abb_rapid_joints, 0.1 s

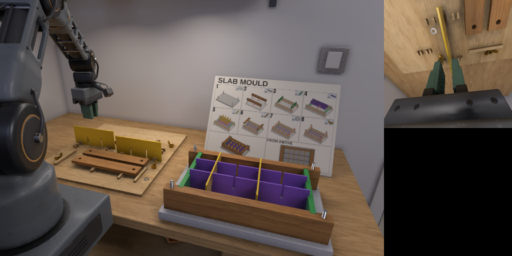R joints -24 39 89 0 52 113, 530 205 139, 0 0 -100, -100 0 0, 16. Torso joints 578. Base. Camera -201 -400 463, 88 27 -39, 30 -96 1
MoveAbsJ [-23.6,38.8,88.8,0.0,52.4,113.4], vmax, fine, tool0;
g_MoveTo 16.2;
Set_torso [578.3];
Set_base [0.0,0.0,0.0];

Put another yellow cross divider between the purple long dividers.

MoveAbsJ [-23.5,39.8,88.6,0.0,51.6,113.2], vmax, fine, tool0;
